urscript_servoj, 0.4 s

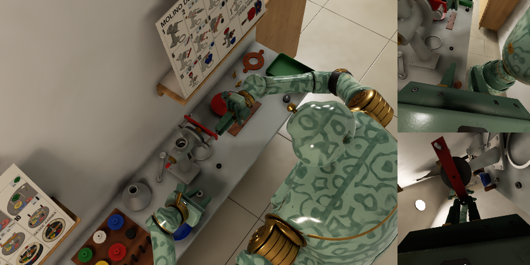R joints 43 40 -48 102 -59 53 3, 462 -32 949, 1 100 0, -17 0 -99, 18. L joints 34 72 -33 128 -86 69 -75, 370 182 934, -1 -79 -61, -100 2 0, 37. Torso joints 269. Base. Camera -13 539 2315, 34 -34 -88, -79 -62 -7
servoj([0.7474, 0.6967, -0.8436, 1.7793, -1.0345, 0.9277, 0.0447]) # right
rq_move(214) # right
servoj([0.5903, 1.2561, -0.5832, 2.2264, -1.5003, 1.1969, -1.3126]) # left
rq_move(170) # left
set_torso([0.269])
set_base([0.000, 0.000, 0.0000])

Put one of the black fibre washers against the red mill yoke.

servoj([0.7532, 0.6849, -0.8524, 1.7781, -1.0415, 0.9148, 0.0558]) # right
rq_move(254) # right
servoj([0.5900, 1.2563, -0.5831, 2.2257, -1.4994, 1.1969, -1.3139]) # left
set_base([0.000, 0.000, 0.0001])
